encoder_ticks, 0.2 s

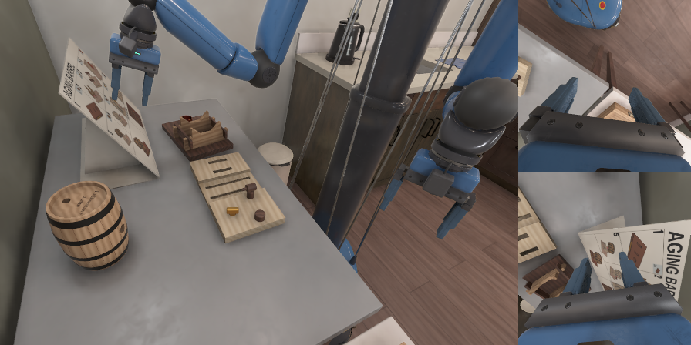R joints 25 10 119 -2 -112 96, 470 -408 238, 25 -15 -96, 81 -51 29, 52. L joints 2 -27 139 0 -105 0, 283 223 158, 12 0 -99, -3 100 0, 94. Torso joints 830. Base. Camera 757 179 515, -64 -44 -63, -62 78 9
2335,2159,3399,2025,779,3136,52,2071,1741,3631,2049,851,2047,94,830,0,0,2048

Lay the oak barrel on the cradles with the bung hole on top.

2272,2203,3362,2042,774,3248,52,2071,1741,3631,2049,851,2047,94,830,0,0,2048
